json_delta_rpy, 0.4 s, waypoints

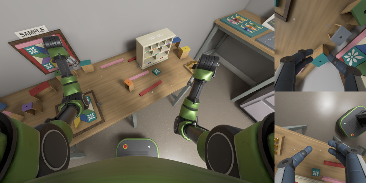R 523 -373 160, -1 -1 -100, -82 58 0, 41, tips 0 -30 145, 12 28 147, -12 28 147. L 684 482 167, 17 -12 -98, 54 84 -1, 37, tips 0 28 146, 12 -27 147, -12 -27 146. Base. Head 0 60. Camera 104 0 746, 50 0 -87, 0 -100 0

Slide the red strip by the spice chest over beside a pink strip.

{"right": {"position": {"x": -0.8, "y": 0.4, "z": 0.6}, "rotation": {"roll": -0.1, "pitch": -0.1, "yaw": 0.0}, "thumb": {"thumb_x": 0.0, "thumb_y": -0.2, "thumb_z": 0.4}, "index": {"index_x": 0.0, "index_y": 0.5, "index_z": -0.1}, "middle": {"middle_x": 0.0, "middle_y": 0.2, "middle_z": -0.1}}, "left": {"position": {"x": -0.9, "y": 0.3, "z": 0.5}, "rotation": {"roll": 0.0, "pitch": -0.1, "yaw": 0.0}, "grip": 0.29, "thumb": {"thumb_x": 0.0, "thumb_y": 0.0, "thumb_z": -0.5}, "index": {"index_x": 0.0, "index_y": -0.3, "index_z": -0.6}, "middle": {"middle_x": 0.0, "middle_y": -0.4, "middle_z": 0.1}}, "base": {"forward": 2.0, "left": -41.8, "turn_left": -12.3}, "head": {"pan": 0.2, "tilt": 0.0}}
